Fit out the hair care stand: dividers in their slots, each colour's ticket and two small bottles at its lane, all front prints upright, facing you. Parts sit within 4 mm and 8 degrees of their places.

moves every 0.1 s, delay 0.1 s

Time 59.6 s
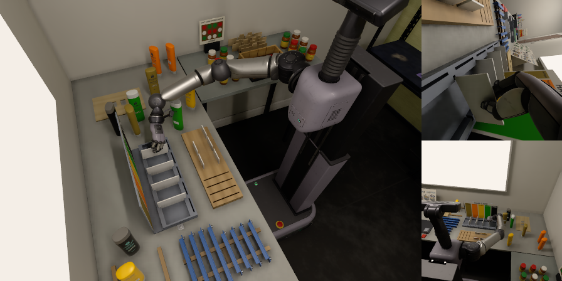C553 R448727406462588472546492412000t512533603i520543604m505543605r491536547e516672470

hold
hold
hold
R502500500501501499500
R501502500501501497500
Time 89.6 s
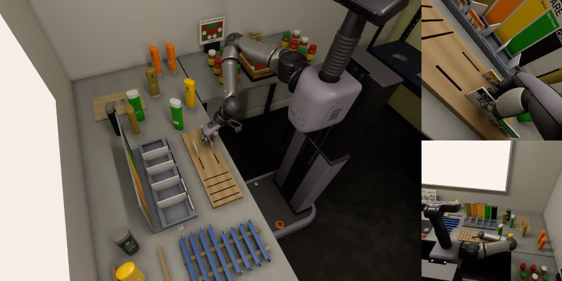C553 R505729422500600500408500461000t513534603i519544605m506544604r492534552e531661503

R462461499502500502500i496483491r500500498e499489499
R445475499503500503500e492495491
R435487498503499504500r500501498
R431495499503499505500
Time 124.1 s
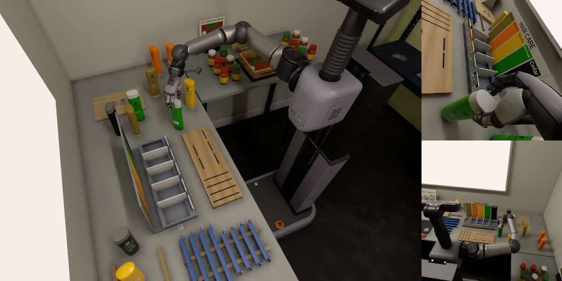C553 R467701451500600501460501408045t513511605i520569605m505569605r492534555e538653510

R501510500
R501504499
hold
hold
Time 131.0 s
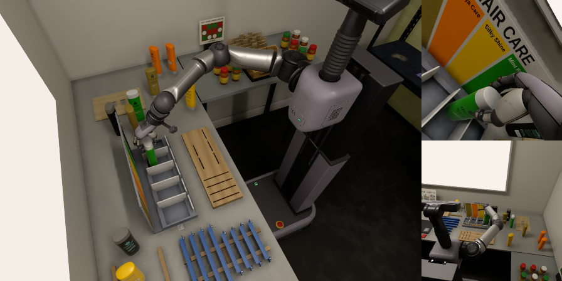C553 R446703395501600500409501459033t513515605i520561606m505561606r492536547e513650464

Rt500489500i500511500m500511500r500499504
Rt500488500i500513500m500512500r500498505
Rt500492500r500498505
Rr500499504
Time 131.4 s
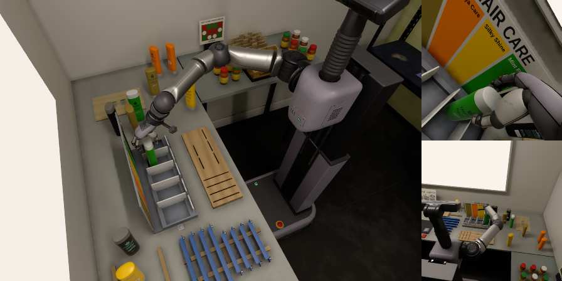C553 R446703395501600500409501459054t513505605i520572606m505572606r492534551e513650464

Ri500501500r500500503
hold
R502497499
R502491500r500500501
R501482501
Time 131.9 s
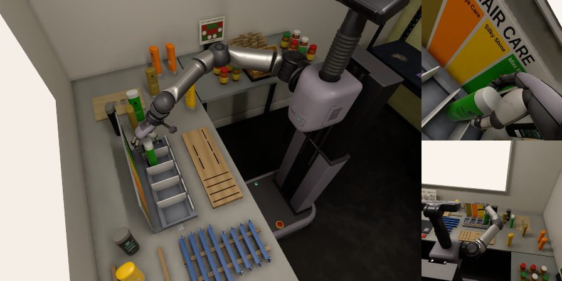C553 R446703395501600500409501459058t513504605i520575606m505574606r492534555e513650464

R500471505500502500500
R500463513499505500500
R498462528498511500500e506488522
R497466545497517500500
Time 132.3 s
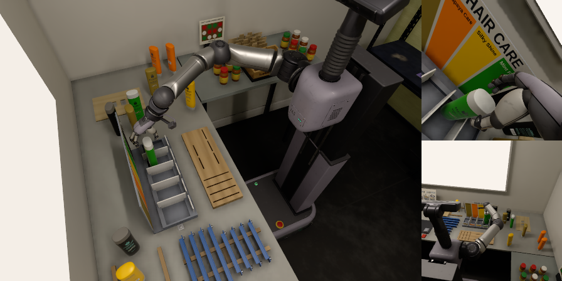C553 R446696396501600499408501460058t513504605i520575606m505574606r492534555e513647465

R494477563496524499500
R493489578495530499500
R492498587494534499500e518503549
R492502591494536500500
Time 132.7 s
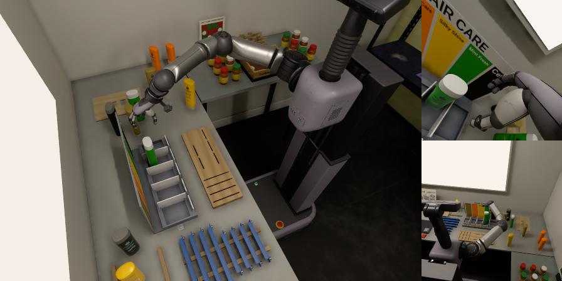C553 R443688413501600495402500481058t513504605i520575606m505574606r492534555e516644476

R492504593494536500500
R492504593495536501500
R492505593495536502500
R492505593495536502500e520509530
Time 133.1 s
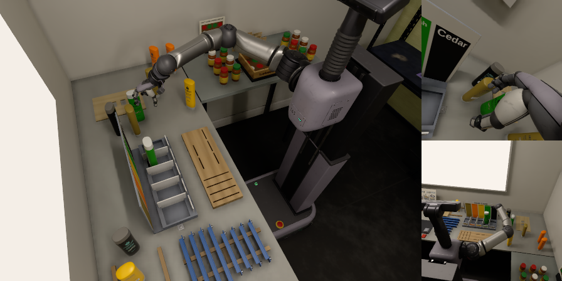C553 R440689441499599488402501519058t513504605i520575606m505574606r492534555e522645491

R492505593495536503500e517510525
R492505593495536503500
R492505593495536504500
R493505591496536504500
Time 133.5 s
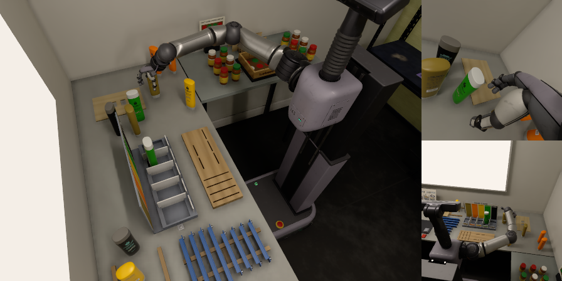C553 R437691469491598484416501554058t513504605i520575606m505574606r492534555e528648499

R493504584497533505500
R494504575497530504500
R496502558498523504500
R498501542499517503500
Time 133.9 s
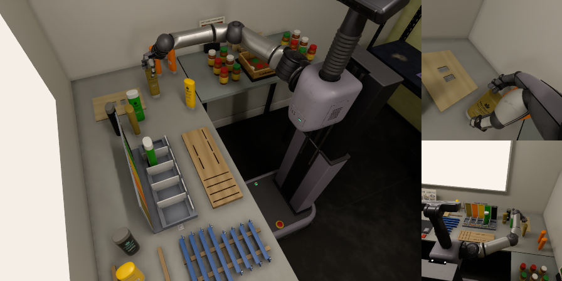C553 R433692496481597485440501580058t513504605i520575606m505574606r492534555e530649502

R499500524500510502500
R500500512
hold
hold
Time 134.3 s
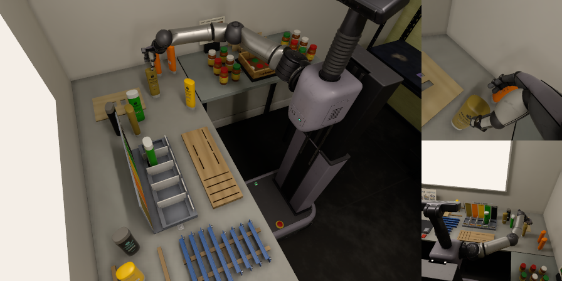C553 R432693507477596487453501588058t513504605i520575606m505574606r492534555e530649501

hold
hold
R500506498501504500500t500503500i500497500m500495500
R499514497501507499500
R499522497i500497500m500495500
